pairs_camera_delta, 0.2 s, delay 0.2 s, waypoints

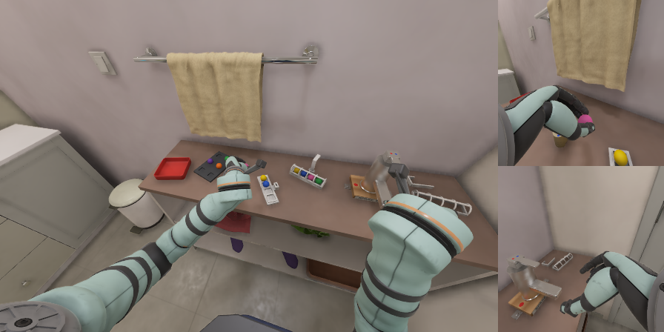R 342 88 358, 24 2 97, 96 17 -23, 40, tips 12 3 105, 13 75 105, 5 36 62. L -14 -2 578, 46 6 89, 71 58 -41, 16, tips 14 -24 104, 18 -51 105, 3 -55 105. Base. Camera 520, -6 -71 -71

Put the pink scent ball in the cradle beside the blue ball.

R: position x=-1 y=+0 z=+0 grip=+1 thumb thumb_x=+0 thumb_y=+0 thumb_z=+0 index index_x=+0 index_y=-1 index_z=+0 middle middle_x=+0 middle_y=+0 middle_z=-1 | L: position x=+72 y=+47 z=+4 rotation rx=+0.0 ry=+0.1 rz=+0.4 grip=-15 thumb thumb_x=+1 thumb_y=-11 thumb_z=-3 index index_x=+0 index_y=+5 index_z=-2 middle middle_x=+0 middle_y=+6 middle_z=-2 | base forward=+0 left=+0 turn_left=+0.0
